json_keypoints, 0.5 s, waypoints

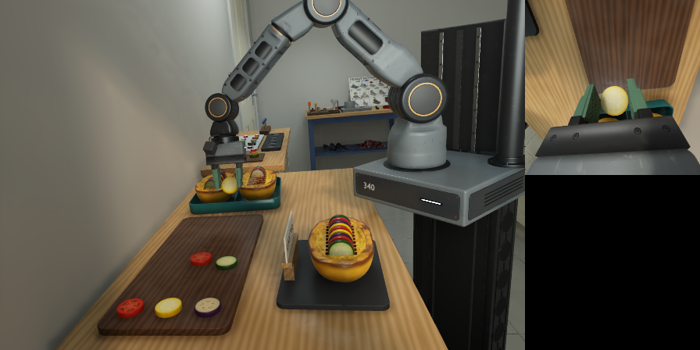R 466 -255 977, 11 13 -98, 79 -62 1, 43. Base. Camera 902 586 1253, -52 -81 -27, -82 56 -10
{"arm": {"points": [451.9, -270.3, 1095.5, 440.5, -235.1, 977.0, 490.6, -274.1, 977.6]}, "base": [0.0, 0.0, 0.000]}

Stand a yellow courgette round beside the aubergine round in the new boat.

{"arm": {"points": [339.9, -350.2, 1080.9, 295.2, -359.5, 965.7, 343.9, -397.1, 966.3]}, "base": [0.2, 0.0, 0.000]}
